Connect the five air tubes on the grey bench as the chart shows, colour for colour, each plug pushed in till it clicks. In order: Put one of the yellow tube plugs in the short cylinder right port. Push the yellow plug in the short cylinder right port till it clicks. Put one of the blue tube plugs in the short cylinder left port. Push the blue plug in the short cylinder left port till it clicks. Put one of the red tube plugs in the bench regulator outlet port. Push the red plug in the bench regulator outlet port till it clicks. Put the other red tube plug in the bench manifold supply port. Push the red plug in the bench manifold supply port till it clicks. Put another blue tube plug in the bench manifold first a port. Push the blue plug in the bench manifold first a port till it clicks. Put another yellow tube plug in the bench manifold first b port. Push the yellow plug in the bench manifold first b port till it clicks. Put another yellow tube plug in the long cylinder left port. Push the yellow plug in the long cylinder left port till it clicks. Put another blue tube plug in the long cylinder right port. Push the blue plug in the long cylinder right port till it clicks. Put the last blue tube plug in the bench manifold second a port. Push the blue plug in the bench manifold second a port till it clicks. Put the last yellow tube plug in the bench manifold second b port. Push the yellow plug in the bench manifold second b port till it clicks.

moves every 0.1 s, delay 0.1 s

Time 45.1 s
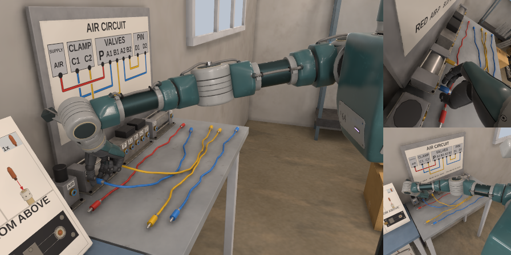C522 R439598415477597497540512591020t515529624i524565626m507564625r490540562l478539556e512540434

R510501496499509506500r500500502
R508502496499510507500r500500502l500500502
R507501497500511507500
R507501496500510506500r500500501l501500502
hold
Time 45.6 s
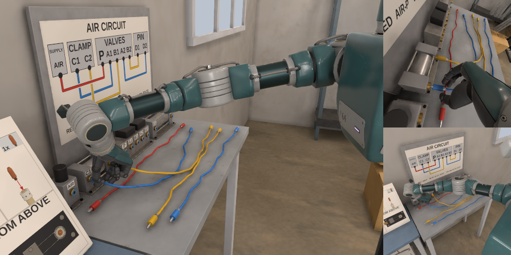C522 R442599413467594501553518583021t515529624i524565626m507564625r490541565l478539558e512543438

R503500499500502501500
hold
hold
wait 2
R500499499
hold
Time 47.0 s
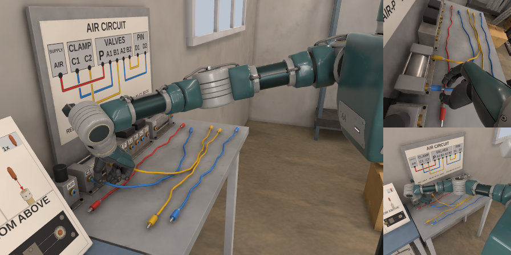C522 R443599413464593502557520580018t515530624i524563626m507563625r490541566l479539560e512542439

Rt500504501i500494500m500495500
Rt500503501i500494500m500494500
Rt500504500i500493500m500494500
Rt500506499i499493499m499494499
Rt500502499i499498499m499493499
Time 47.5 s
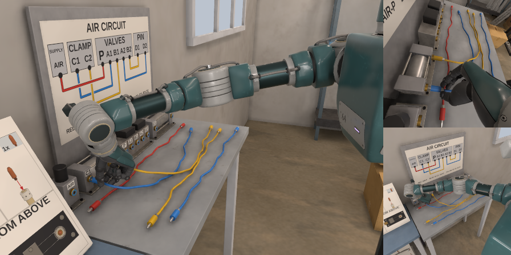C522 R443599413464593502557520580007t515534625i525554626m507557626r490541566l479539560e512542439

Rm500493499
Rm500493499
Rt501512497i499494498m500495497r500500499l500500499
Rt502520494i498490497m499492495r500500497l500500497
Rt503527490i497488496m498489493
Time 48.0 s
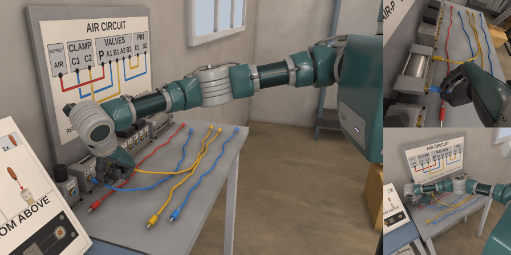C522 R443599413464593502557520580005t515533625i524552625m507553627r490541566l479539559e512542439

Rt502524491m498489494r500500497l501500497
Rt502518494i498492497m499492496r500500497l501501498
R498498500t502512497i499494498m501494497l500501498
R496497501t501510497i499495498m501495497r500501498
R493497502r500501499
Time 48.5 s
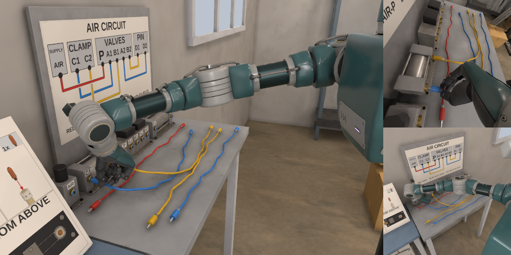C522 R443598413465593502557520580003t515534625i524551626m506553626r490540561l479540555e512542438

R491498503
R491499503t501511497r500500501l500500501
R491499503
hold
R496498501
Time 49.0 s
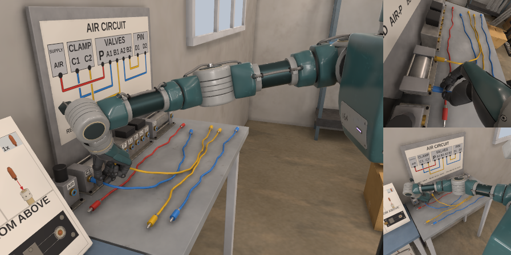C522 R441598414465594502557520580003t510535624i524553626m507554626r490541561l478540555e512541435

Rt506511497i498492497m499493497
hold
Rt506510498i498493498m499494498
hold
hold
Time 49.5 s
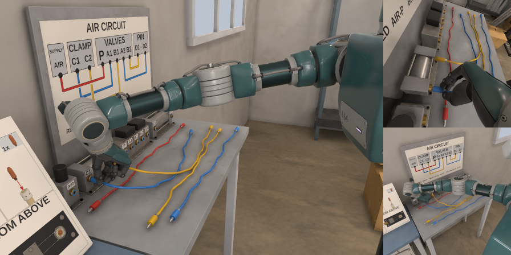C522 R441597414465594502557520580003t510536624i524553626m507554626r490541561l478540555e512541435

R498500501
R500500500
Rt505505498i499498499m500497498r500500501l501500501
Rt505498500i500504499m500505499r500499503l501499503
R499500500t505494500i500509500m500510499r500498503l501498503
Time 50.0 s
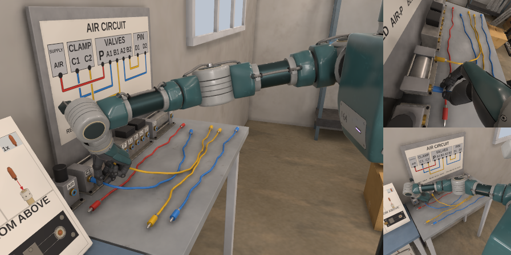C522 R441597414465594502557520580003t510536624i524553627m506554626r490541561l478540556e512541436

Rt504493500i500508498m500510499r500499503l500499503
Rt503494500i500511499
Rt501497500i500505499m500502500
Rt500499500
R502499499
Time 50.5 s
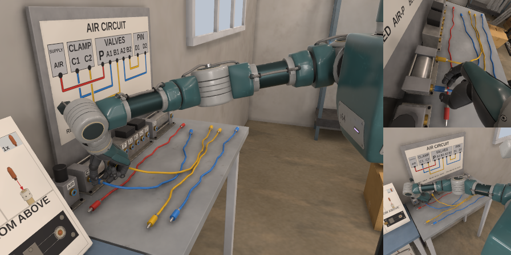C522 R440598414464593502557520580022t515528624i524566625m506565625r490540565l479539559e512541437

R505501497t500501500i500499500
R509503494
hold
hold
R502500499
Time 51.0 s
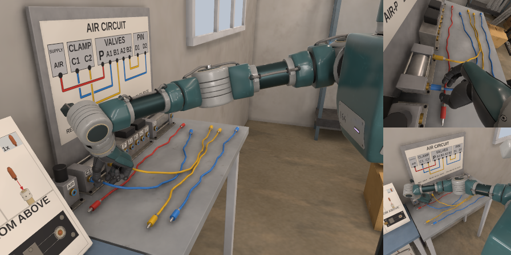C522 R442598412464593502557520580021t515529624i524565625m506565625r490540565l479539559e512542438

hold
hold
R501499500
R500498501t500502500i500499500m500498500
Rt500505500i500496500m500495500
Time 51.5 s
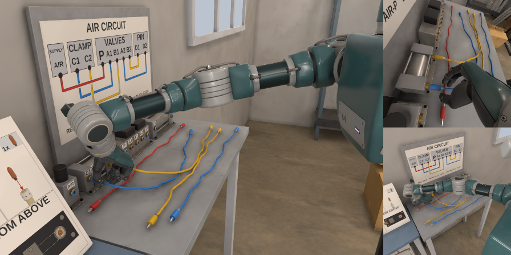C522 R442599412464593502557520580021t515529624i524565625m506565625r490540565l479539559e512542438

hold
Rt500504500i500496500m500495500
Rt500504500i500496500m500495500
Rt500504500i500496500m500495500
Rt500504500i500496500m500495500
